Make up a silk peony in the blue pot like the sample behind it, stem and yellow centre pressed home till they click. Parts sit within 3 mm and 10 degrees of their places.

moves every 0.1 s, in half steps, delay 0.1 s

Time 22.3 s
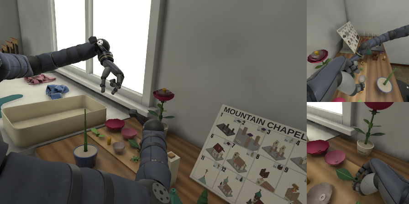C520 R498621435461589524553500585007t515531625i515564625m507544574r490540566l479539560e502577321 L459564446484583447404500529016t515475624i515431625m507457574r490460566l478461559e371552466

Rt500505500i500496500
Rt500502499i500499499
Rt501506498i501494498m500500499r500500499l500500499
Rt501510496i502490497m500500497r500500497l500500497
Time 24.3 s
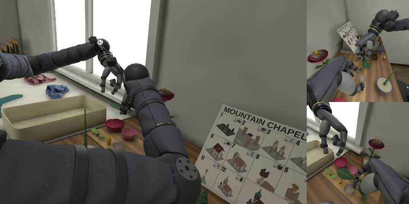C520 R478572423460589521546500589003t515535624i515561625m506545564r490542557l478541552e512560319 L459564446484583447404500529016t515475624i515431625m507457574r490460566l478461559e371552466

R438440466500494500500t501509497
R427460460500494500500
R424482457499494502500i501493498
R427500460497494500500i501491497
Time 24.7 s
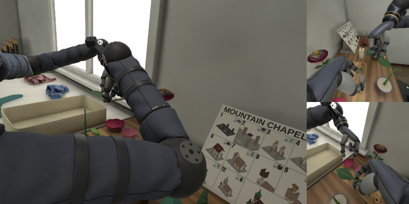C520 R463560414459589520542500591003t515535624i515561625m507545563r490543556l478542551e513553320 L459564446484583447404500529016t515475624i515431625m507457574r490460566l478461559e371552466

R446512472
R467518484500498500500t500507498i501492498
R485514490i501494498
Rt500504499i500497499m500499501r500500501l501499501
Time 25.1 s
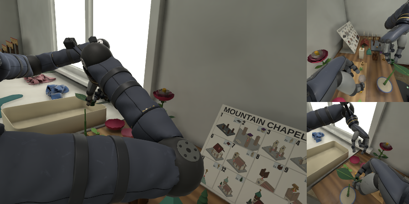C520 R452563409459589518540500591003t515535624i515561625m507545563r490543556l478542551e512553322 L459564446484583447404501529016t515475624i515431625m507457574r490460566l478461559e371552466

Rm500499502r500499502l501499502
Ri501496499m500499503r500499503l501499502
R497500500l500499502
R488500498e495506509
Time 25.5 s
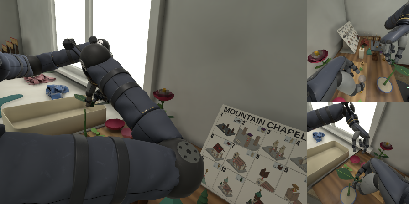C520 R452563408458589518540500591003t515534624i516562625m507544566r490542559l479541553e512554321 L459564446484583447404500529016t515475624i515431625m507457574r490460566l478461559e371552466

R477500497
R474500497
R480502497m500500502r500500501l501500501
R488506498
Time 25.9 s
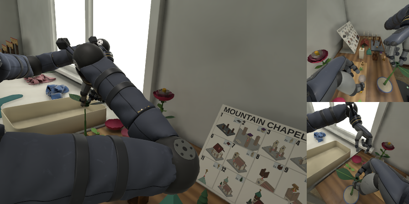C520 R448563408458589518540500591003t515534624i516562625m507544566r490542559l478540554e511554324 L459564446484583447404500529016t515475624i515431625m507457574r490460566l478461559e372553466

R497510500
R501512498
R501514498
R500520500
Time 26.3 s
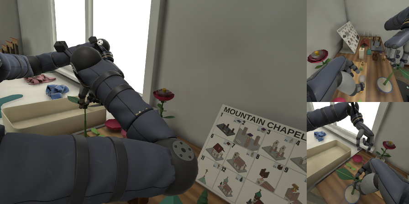C520 R447566408458589518540500591003t515534624i516562625m507544568r490542560l479540555e510555324 L459564446484583447404500529016t515475624i515431625m507457574r490460566l478461559e372553466

R500530500
R498538499
R500544500
R501546498
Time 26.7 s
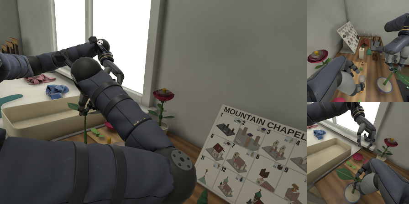C520 R447573408458589518540500592003t515534624i516562625m507544568r490542560l479540555e510559322 L459564446484583447404500529016t515475624i515431625m507457574r490460566l478461559e372553466

R501546498
R500546500
R500546500e491534485
R500546500t501503499i500495499
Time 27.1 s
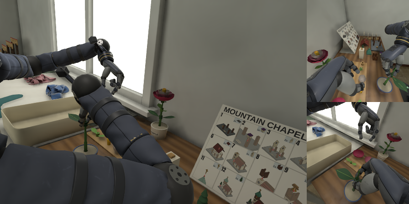C520 R447582408458589518540500592003t515534624i516562625m507544568r490542560l479540555e509565319 L459564446484583447404500529016t515475624i515431625m507457574r490460566l478461559e372553466

R500546500
R500546500
R501544498
R500534500
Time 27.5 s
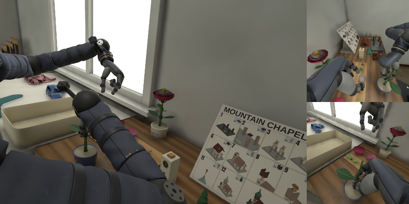C520 R447594408458589518540500592004t515534624i515562625m507544568r490542560l479540555e508572316 L459564446484583447404500529016t515475624i515431625m507457574r490460566l478461559e371552466

R498522499
R498510499
hold
hold
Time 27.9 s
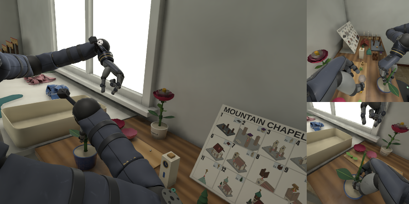C520 R447598408458589518540500592004t515534624i515562625m507544568r490542560l479540555e507574314 L459564446484583447404500529016t515475624i515431625m507457574r490460566l478461559e371552466

hold
R500500500500498500500t500502500i500498500 L493514502502494501500
Rt500499500i500499500 L487530507503486500500
Rt500498500i500501500 L478546511506480499500
R498498499500502500500t500497500i500503500 L473558514507474501500
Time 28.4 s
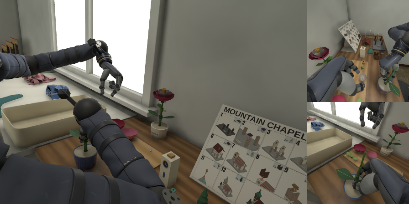C520 R447598408458589518540500592004t515533624i515562626m507544568r490542560l479540555e507574314 L458566446486583447403500526016t515475624i515431625m507457574r490460566l478461559e367552466

Rt500496500i500504500 L471566517509470502500
R501496498t500493500i500507500m500500502r500500501l500500501 L471568517510468500500
R504482498t500494500i500505500r500499503l500499502 L469570516510468500500
R511466496t500495500m500500502r500498503l500499503 L469572516510468500500
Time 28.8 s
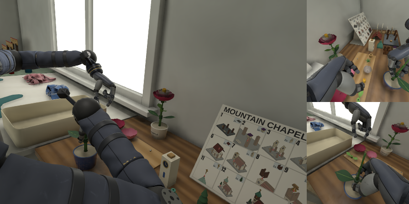C520 R447598408458589518540500592012t515528624i515567626m507544569r490542561l479540555e507574314 L452582450497587451400498502016t515475624i515431625m507457574r490460566l478461559e351547463

R530460488m500500502r500499503 L471570517510468500500
R549460478m499500502r500500502l500500502 L471570517512468502500
R562452470m499500502r500500502 L473566514512470502500
R569440468m500500502l501500501 L476560514510472500500
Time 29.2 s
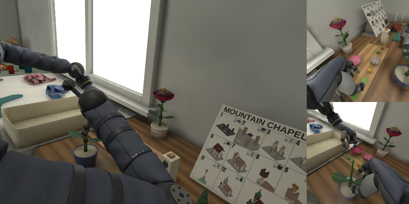C520 R453590405459589518541500591018t515524624i515570626m506544571r490540564l478539558e511569311 L446598455508590458403498478016t515475624i515431625m507457574r490460566l478461559e341537459

R572434468m500500502 L480546512506478499500
R572432468m500500502 L487532507504486498500
R571432469e515464456 L493516502
R567438471e511466460 L497504500502498501500
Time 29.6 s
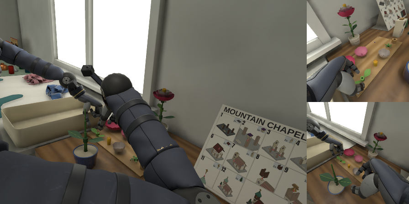C520 R467577399458589518540500591018t515523624i515570626m506544573r490540566l479539559e517558299 L442608457514592464407500463016t515475624i515431625m507457574r490460566l478461559e339533457

R552452477e509474466 L500500500
R535468485
R516484493
hold
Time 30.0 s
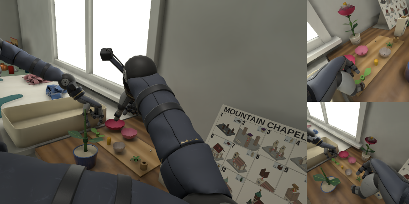C520 R481565393458589518540500592018t515523624i515570626m506544574r490540566l479539559e519553292 L441609457515593465408500461016t515475624i515431625m507457574r490460566l478461559e339533457

R500500500
hold
L500502500
L507516501
L514530501
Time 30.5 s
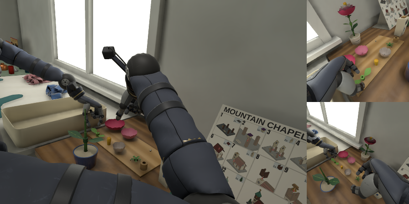C520 R481564393458589518540500592018t515523624i515570626m506544574r490540566l479539559e519553291 L442610458515593466408500461016t515475624i515431625m507457574r490460566l478461559e339533457

L519540502
L519542502
L511534499
L504524495
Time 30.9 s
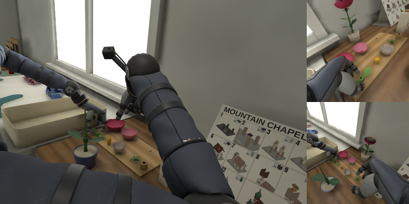C520 R481564393458589518540500591018t515523624i515570626m506544574r490540566l479539559e519553291 L445618458514593465408500461016t515475624i515431625m507457574r490460566l478461559e343541459

L500512497
hold
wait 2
Lt500496500i500503500
Lt500495500i500504500
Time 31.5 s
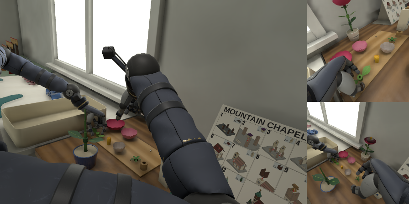C520 R481564393458589518540500592018t515523624i515570626m506544574r490540566l479539559e519553291 L445621457514593465408500461016t515475624i515431625m507457574r490460566l478461559e343544459

Lt500495500i500504500
Lt500496500i500504500
Lt500496500i500504500
Lt500496500i500504500
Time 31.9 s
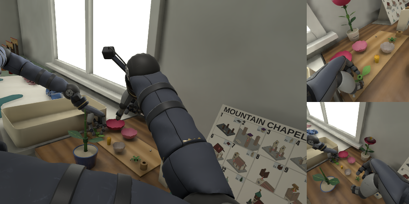C520 R481564393458589518540500592018t515523624i515570626m506544574r490540566l479539559e519553291 L446621457515593465408500461008t515470624i515436625m507457574r490460566l478461559e343544459

Lt500496500i500504500
Lt500498499i500502499
Lt501494498i501506498m500500498r500500499l500500499
Lt501490497i502510497m500500497r500500497l501500497
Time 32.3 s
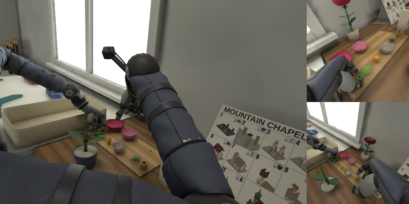C520 R481564393458589518540500592018t515523624i515570626m506544574r490540566l479539559e519553291 L445621457515593465408500461005t515467625i515438626m507457574r490460566l478461559e343544459

L500498500m500500497
L500482500m500500497r500500497l501499497
L501464498m500500497r500500497
L501450496m500500497l500500498
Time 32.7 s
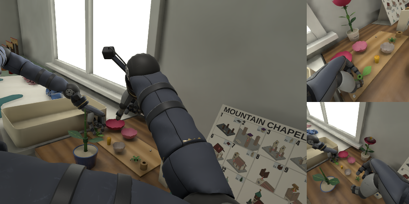C520 R481564393458589518540500592018t515523624i515570626m506544574r490540566l479539559e519553291 L446619457515593465408500461004t515466624i516440625m507456571r490460563l479460556e343543459

L500438490500502500500t501490497m500500497r500499497l500500498
L503426477500510500500
L504416463500518500500m500500497r500499497l500499498
L505410455500522500500
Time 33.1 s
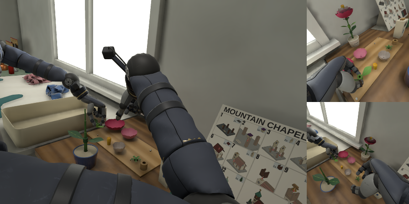C520 R481564393458589518540500592018t515523624i515570626m506544574r490540566l479539559e519553291 L446606455514593465407500464003t515466624i516439625m507456567r490459559l479460553e341537458

L506408454500524500500m500500497r500499498l500499498
L506408454500524500500
L506408454499522502500
L506408454497522500500t502491497m500499499r500499499
